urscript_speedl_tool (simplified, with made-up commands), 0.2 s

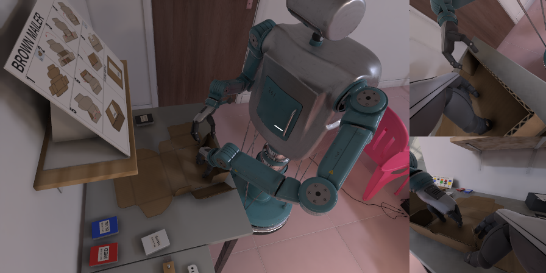R 70 770 699, 23 79 -57, -93 -1 -38, 44, tips 15 17 124, 21 77 126, 4 74 125. L 56 805 568, -24 97 -9, 37 0 -93, 36, tips 13 -11 124, 15 -80 125, 6 -43 73. Base. Camera 822, 6 73 68, 100 -9 0

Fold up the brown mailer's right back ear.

right: speedl(in_tool([-0.035, -0.001, -0.036, 0.17, 0.00, -0.17]), a=5)
right: rq_move(130)
right: set_thumb([0.000, 0.031, 0.005])
right: set_index([0.000, -0.017, -0.001])
right: set_middle([0.000, 0.000, 0.000])
left: speedl(in_tool([0.000, 0.000, 0.000, 0.00, 0.00, 0.00]), a=5)
left: rq_move(143)
left: set_thumb([0.000, 0.000, 0.000])
left: set_index([0.000, 0.000, 0.000])
left: set_middle([0.000, 0.000, 0.000])
set_base([0.000, 0.000, 0.00])
